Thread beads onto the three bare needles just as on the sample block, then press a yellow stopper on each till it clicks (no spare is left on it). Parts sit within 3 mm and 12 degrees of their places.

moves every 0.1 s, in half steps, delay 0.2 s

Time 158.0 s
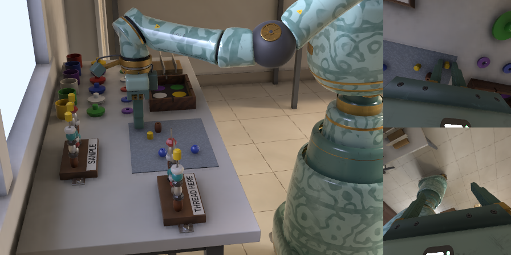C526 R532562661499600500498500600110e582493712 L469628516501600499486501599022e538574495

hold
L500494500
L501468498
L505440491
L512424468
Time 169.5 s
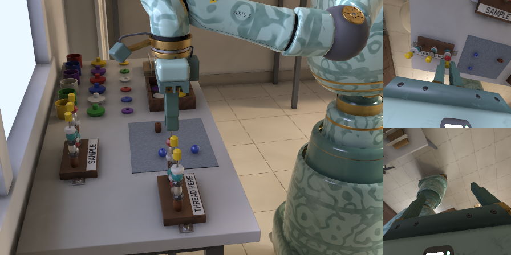C526 R532562661499600500498500600110e582493712 L491598451500600500487500599012e561559462

hold
L502498501
hold
L500502500
L500508500
L502510501
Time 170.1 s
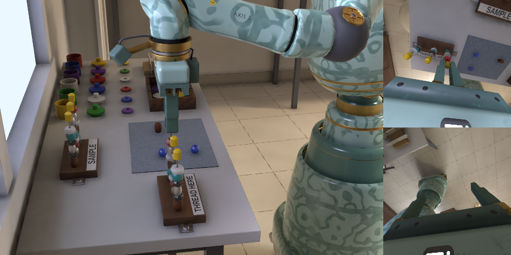C526 R532562661499600500498500600110e582493712 L491599451500600500487500599012e561559462

L502510501
L500516500
L500520500
L500522500
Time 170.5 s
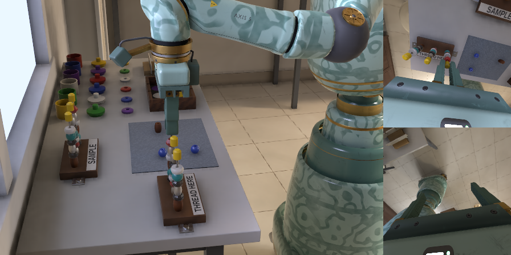C526 R532562662499600499498501600110e582493712 L491600452499600500487500599012e561560462

hold
hold
L502516501
L502510501
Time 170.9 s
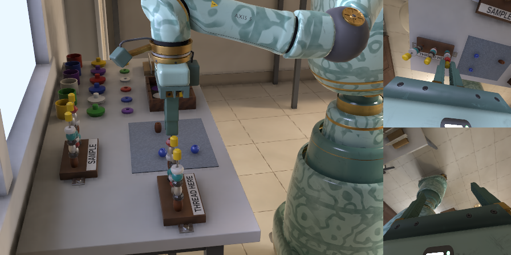C526 R532562662499600499498501600110e582493712 L491600451499600500486500599012e561560462

L502502501
L502498501
L502496501
hold
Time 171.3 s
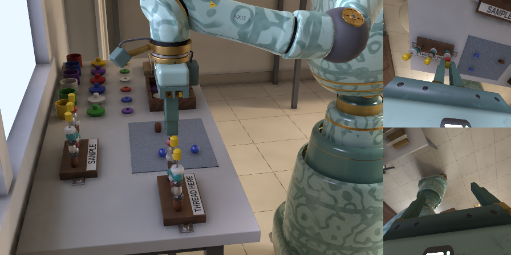C526 R531562661499600500498500600110e582493712 L491600451500600500487500599012e561560462

hold
L502496501500500500528
hold
hold
hold
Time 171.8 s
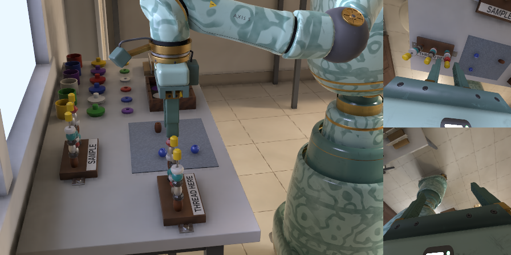C526 R532562661499600500498500600110e582493712 L491600452500600500487500599040e561560462

L501490498
L503474499
L506452501
L515428502
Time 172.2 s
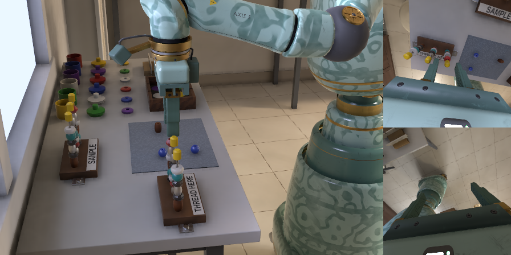C526 R531562661499600500498500600110e582493712 L491598451500600500487500599040e561559462

L532420505
L547426506
L553440508
L552460507
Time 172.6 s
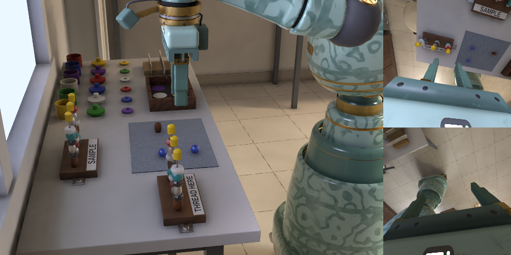C526 R531562661499600500498500600110e582493712 L495583452499600499487501599040e563551458

L538478506502500497500
L519492504
L504498500
hold
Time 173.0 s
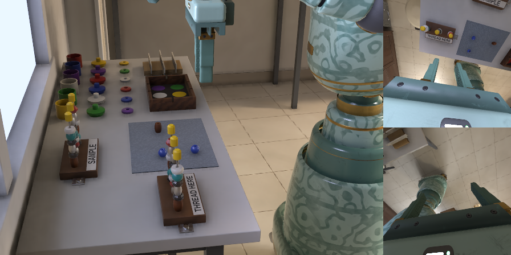C526 R532562661499600500498500600110e582493712 L505575454500600499486501599040e572544452

hold
hold
hold
hold
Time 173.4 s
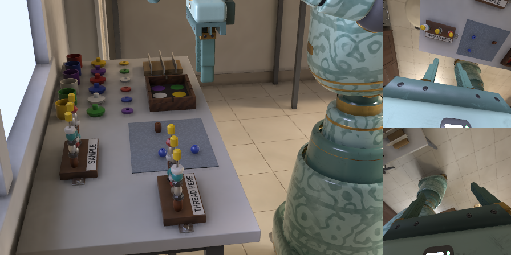C526 R532562661499600500498500600110e582493712 L505575453501600500486500599040e573544452

hold
hold
hold
hold
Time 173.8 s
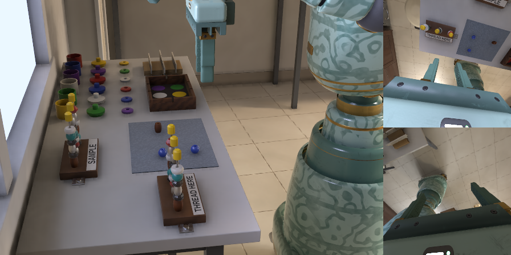C526 R532562661499600500498500600110e582493712 L505575454501600500486500599040e573544452

hold
hold
hold
hold
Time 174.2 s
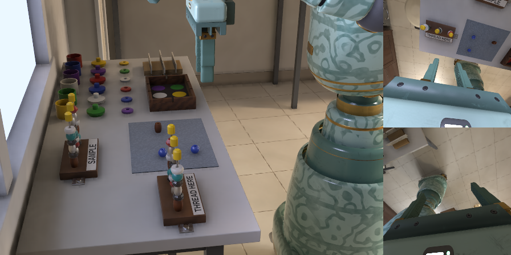C526 R532562661499600500498500600110e582493712 L505575454501600500486500599040e573544452

done
